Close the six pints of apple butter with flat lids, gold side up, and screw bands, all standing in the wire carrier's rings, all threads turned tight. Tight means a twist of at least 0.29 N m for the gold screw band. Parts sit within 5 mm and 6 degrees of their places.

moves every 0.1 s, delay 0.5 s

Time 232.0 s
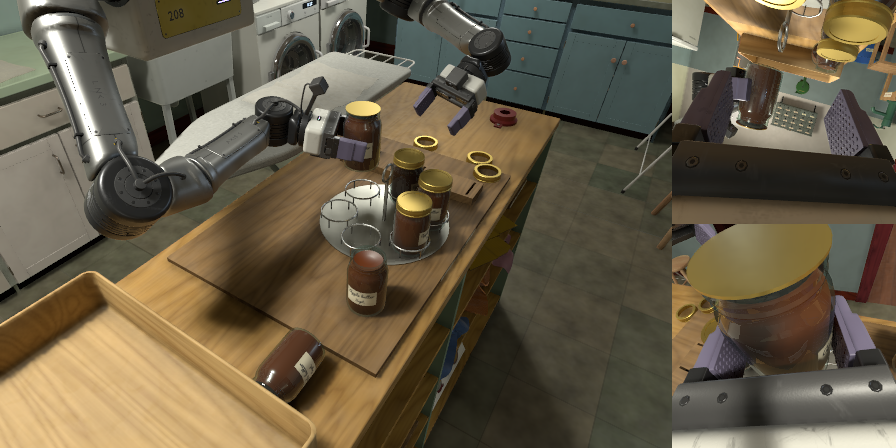C539 R511606447598516485485500401072e421596386 L549610475438564455567512426082e539567567

L538530524513496485500e503497492
L538530524512496485500e502500490
L537529523512496485500
L534529522512496485500
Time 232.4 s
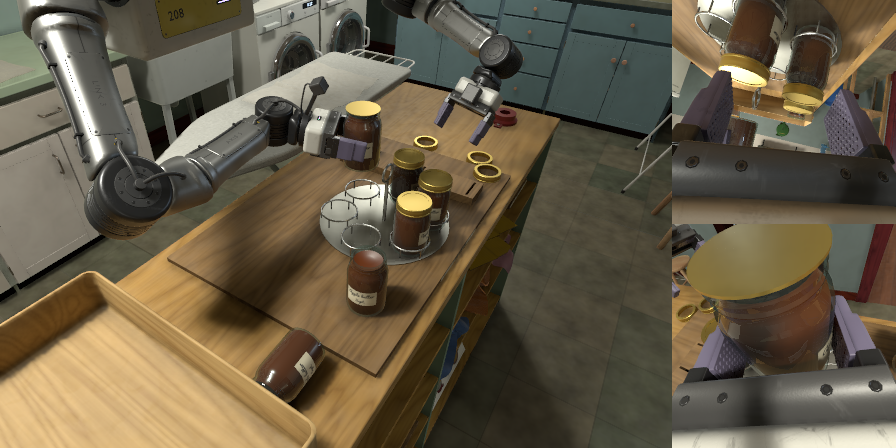C539 R511606447598516485485500401072e421596386 L566624486457585469573512433082e540565565

L528527518511497486500
L521523513509497487500
L512517507506498491500
L506511502504498494500
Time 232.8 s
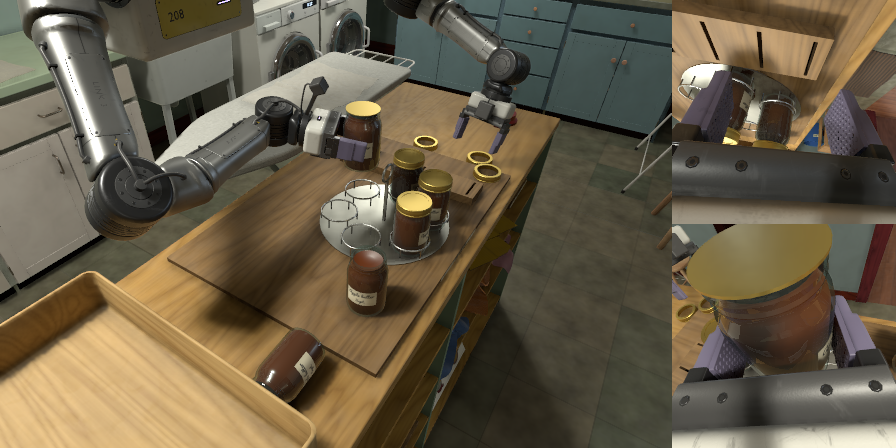C539 R511606447598516485485500401072e421596386 L582637496478596484579508439082e541565561

L502505501
hold
hold
hold
